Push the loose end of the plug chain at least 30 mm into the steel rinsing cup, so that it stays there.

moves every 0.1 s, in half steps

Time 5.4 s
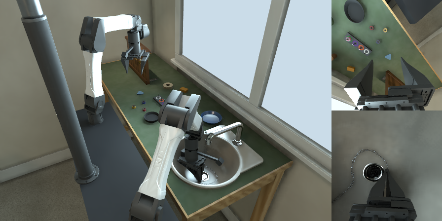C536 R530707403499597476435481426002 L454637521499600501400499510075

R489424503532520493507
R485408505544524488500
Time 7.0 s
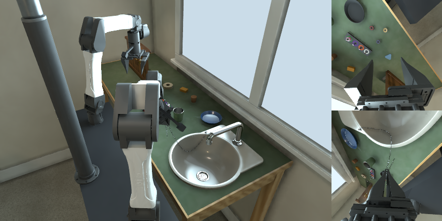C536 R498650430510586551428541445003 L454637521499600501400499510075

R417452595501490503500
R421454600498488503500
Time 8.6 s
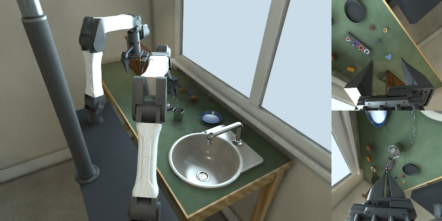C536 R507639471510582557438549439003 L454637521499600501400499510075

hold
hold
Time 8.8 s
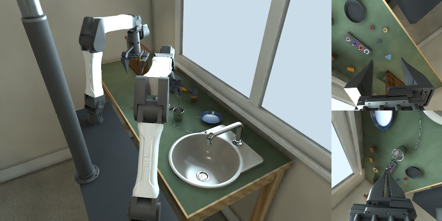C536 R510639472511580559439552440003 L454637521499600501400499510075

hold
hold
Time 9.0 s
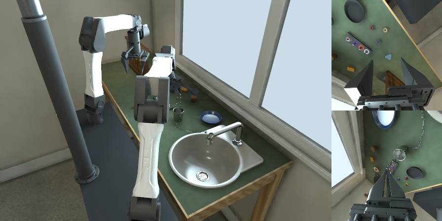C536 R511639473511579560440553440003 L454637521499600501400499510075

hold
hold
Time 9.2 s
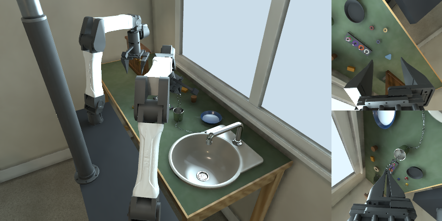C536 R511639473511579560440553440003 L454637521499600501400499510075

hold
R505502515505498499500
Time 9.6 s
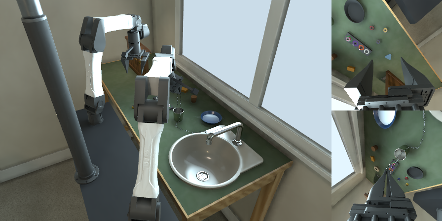C536 R511639473511579560440554441003 L454637521499600501400499510075

R510554522499498502500
R504568516494498503500
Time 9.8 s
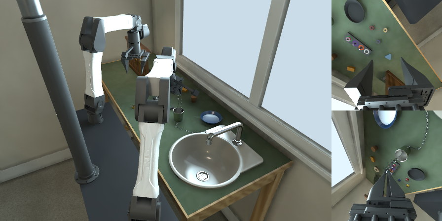C536 R512641475511579560440554441003 L454637521499600501400499510075

R499574513492498502500
R495576513489496503500
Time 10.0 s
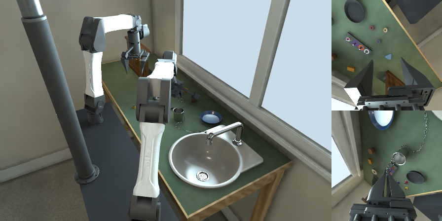C536 R512648475511581558440551439003 L454637521499600501400499510075

R493578512489498503500
R491578511489498503500
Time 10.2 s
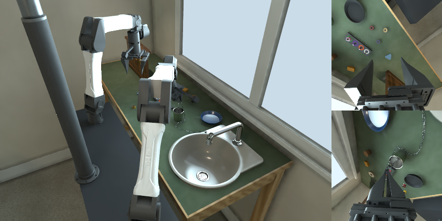C536 R512654476510583555439549437003 L454637521499600501400499510075

R491576511489498503500
R491568511489498503500
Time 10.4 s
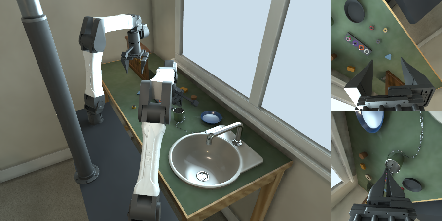C536 R511660476509585552439546435003 L454637521499600501400499510075

R491558511492498502500
R493542505494500503500
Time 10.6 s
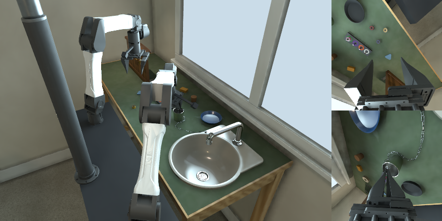C536 R511664478509586551440545434003 L454637521499600501400499510075

hold
hold
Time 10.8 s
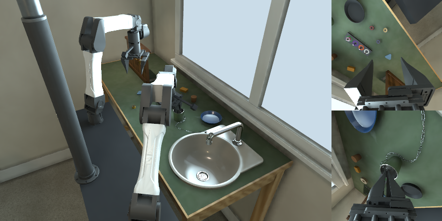C536 R511667478509586549440544434003 L454637521499600501400499510075

R497506498
hold
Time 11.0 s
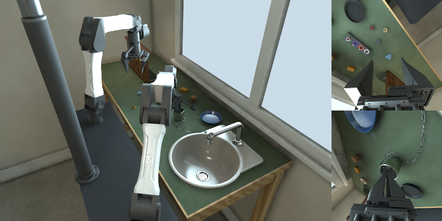C536 R511667478509586550439544434003 L454637521499600501400499510075

hold
hold
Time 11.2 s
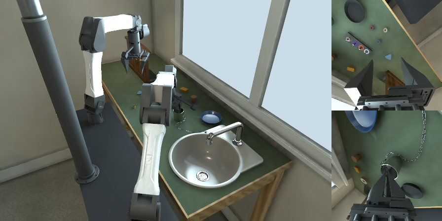C536 R511666478509586550439544434003 L454637521499600501400499510075

R496508495496500502511
hold
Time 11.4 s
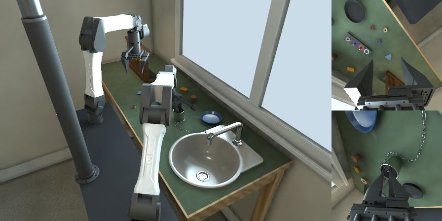C536 R511666478509586550439544434014 L454637521499600501400499510075

hold
hold
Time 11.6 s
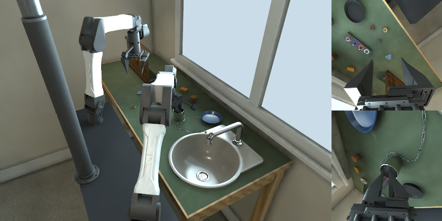C536 R511667478508586549439544434014 L454637521499600501400499510075

R496502495
R496484495499500502500
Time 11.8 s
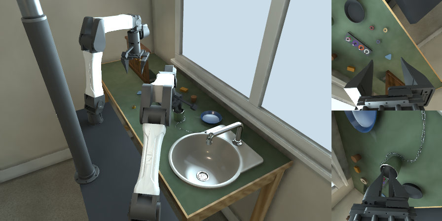C536 R511666478508587549439544434014 L454637521499600501400499510075

R495462497502500501500
R492440502506500501500
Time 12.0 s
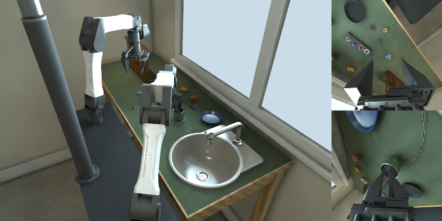C536 R511665478508586550440544434014 L454637521499600501400499510075

R488420514513500501540
R481412533523500500540
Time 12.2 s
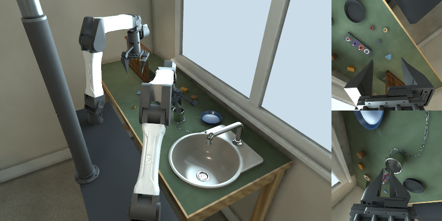C536 R510658480509584553440547435030 L454637521499600501400499510075

R472418548531500499540
R468422563535498499534
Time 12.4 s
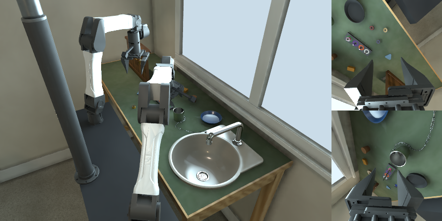C536 R508654482508581558440550437070 L454637521499600501400499510075

R470420572542500499500
R477424572542500499500
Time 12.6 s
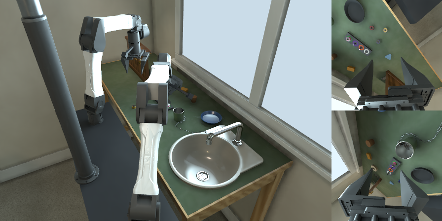C536 R506650485508578563441554440075 L454637521499600501400499510075

R483434562538500499500
R490448545
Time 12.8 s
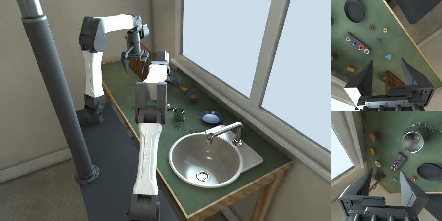C536 R504646490508572569441559445075 L454637521499600501400499510075

R496462530
hold
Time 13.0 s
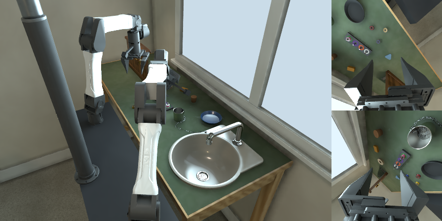C536 R503644492508569572442562447075 L454637521499600501400499510075

hold
hold
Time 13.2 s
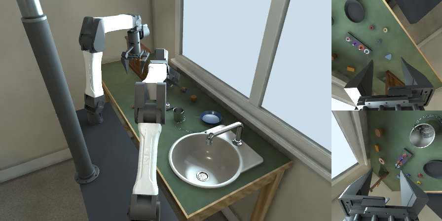C536 R503643493508568573442563448075 L454637521499600501400499510075

hold
hold
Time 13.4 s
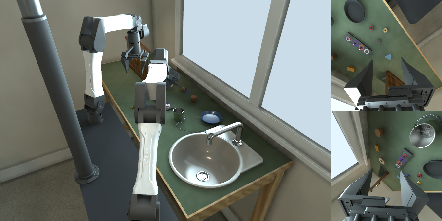C536 R503643493508568573442563448075 L454637521499600501400499510075

hold
hold
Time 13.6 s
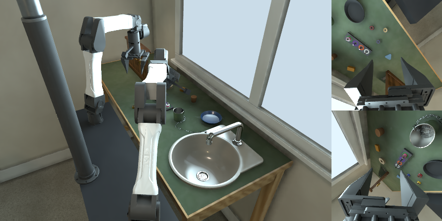C536 R503643493508568573442563448075 L454637521499600501400499510075

hold
hold
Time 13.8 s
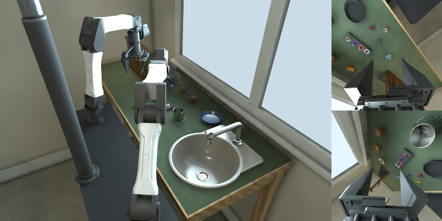C536 R503643493508568573442563448075 L454637521499600501400499510075

done
